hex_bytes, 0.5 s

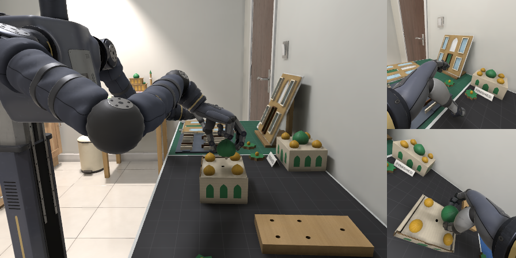R 87 240 757, 16 99 -3, 98 -16 -11, 45, tips 15 16 124, 24 75 125, 6 77 125, -10 43 56, -22 41 51. L 86 239 1051, 79 58 -18, -48 41 -78, 96, tips 15 20 118, 21 -114 119, 4 -115 121, -13 -115 117, -29 -113 96. Base. Camera 378, 0 24 97, 100 2 0

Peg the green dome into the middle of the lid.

82F78A8E5800800800AE8800800800800800800800800800800800800800800800800800800800800800000800800800800800800800800800800800800800800800800800800
